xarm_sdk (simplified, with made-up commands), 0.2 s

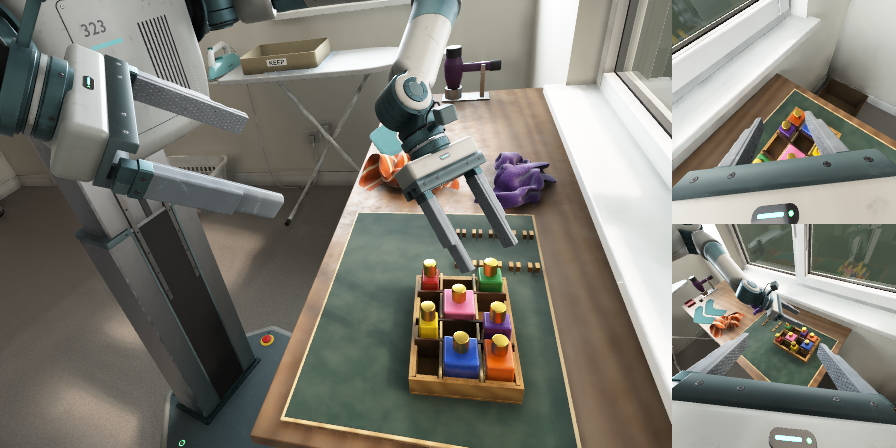R 475 -161 459, 36 71 -60, 74 -61 -28, 128. L 666 65 216, 61 -32 -73, -47 -88 0, 77. Camera 775 -442 636, -49 67 -56, 85 50 -15
right.set_servo_cartesian([474.6, -161.3, 459.3, -155.5, -48.4, 31.5])
right.set_gripper_position(850)
left.set_servo_cartesian([665.7, 65.2, 216.1, 179.6, -43.4, -27.6])
left.set_gripper_position(514)

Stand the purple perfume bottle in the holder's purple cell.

right.set_servo_cartesian([474.7, -161.3, 459.0, -155.4, -48.4, 31.5])
left.set_servo_cartesian([650.0, 72.8, 252.8, 179.6, -43.3, -27.6])
left.set_gripper_position(538)
